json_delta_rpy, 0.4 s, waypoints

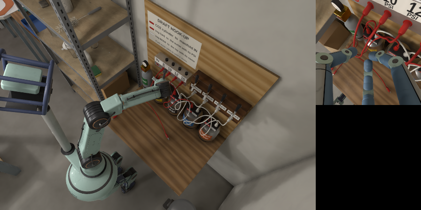R 553 -25 415, 45 47 -76, 15 -88 -46, 19, tips 0 -32 146, 10 4 147, -9 5 147. Base. Camera 4 -505 1444, 36 33 -87, 68 -74 0

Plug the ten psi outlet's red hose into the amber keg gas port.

{"arm": {"position": {"x": -91.4, "y": -10.2, "z": -2.2}, "rotation": {"roll": -6.3, "pitch": 0.7, "yaw": 30.3}, "grip": 0.13, "thumb": {"thumb_x": 0.0, "thumb_y": -0.5, "thumb_z": 0.1}, "index": {"index_x": -0.8, "index_y": -0.1, "index_z": -0.3}, "middle": {"middle_x": 0.5, "middle_y": -0.3, "middle_z": 0.2}}, "base": {"forward": -0.3, "left": 0.0, "turn_left": 0.0}}
